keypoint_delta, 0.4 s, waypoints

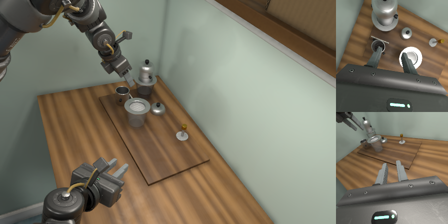R -57 572 427, 39 36 85, 91 0 -42, 24. L -81 544 790, 35 89 29, 63 0 -78, 54. Camera 710, 8 65 75, 99 -13 0

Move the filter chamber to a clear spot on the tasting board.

R500500500 L488565521508500541421501515
